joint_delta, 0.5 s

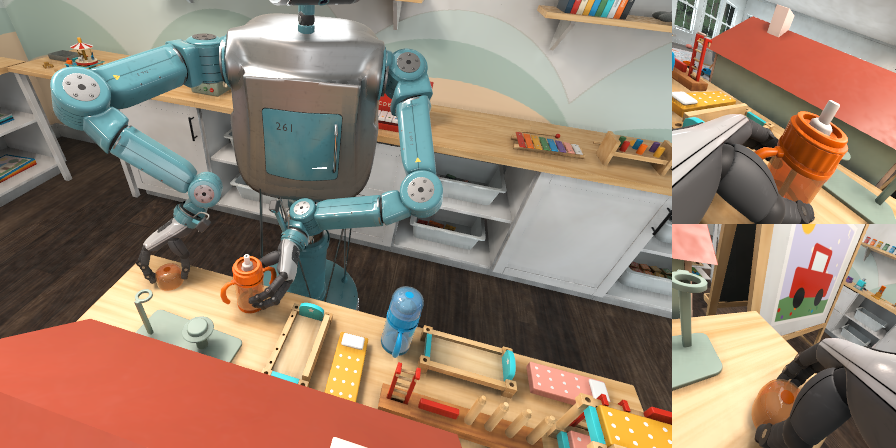R joints 97 37 -132 120 -136 90 1, 442 -267 804, 30 7 -95, 23 -97 0, 51, tips 15 13 124, 21 78 125, 4 80 125. L joints 61 15 -107 100 154 75 -3, 484 -65 830, 50 -76 -41, -84 -55 0, 52, tips 15 -11 124, 21 -77 125, 5 -79 125. Torso joints 282. Base. Camera 991 106 1440, -78 0 -63, -5 100 7

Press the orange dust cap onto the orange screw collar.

R603539545589579550443483t501516498i499489498m500493499 L500500500500499500501485t502469494i499518497m501511498 B500500500
